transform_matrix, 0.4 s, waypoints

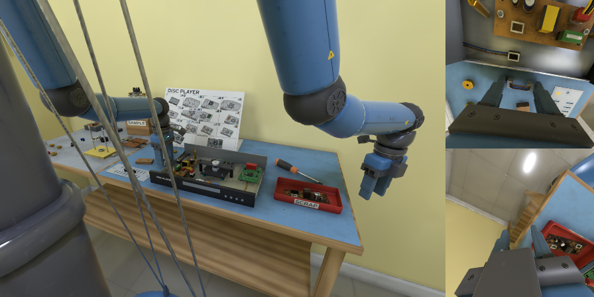R 405 -546 72, 0 0 -100, -62 78 0, 46. L 436 189 21, 0 0 -100, -100 1 0, 60. Base. Camera -198 -301 436, 85 31 -43, 35 -94 1
right matrix: -0.782 -0.624 -0.002 0.405 -0.624 0.782 0.000 -0.546 0.001 0.001 -1.000 0.072; gripper: 0.046
left matrix: -0.010 -1.000 -0.003 0.436 -1.000 0.010 -0.002 0.189 0.002 0.003 -1.000 0.021; gripper: 0.060
base: 0.000 0.000 0.000

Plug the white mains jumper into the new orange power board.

left matrix: -0.010 -1.000 0.004 0.436 -1.000 0.010 0.002 0.189 -0.003 -0.004 -1.000 0.022; gripper: 0.020
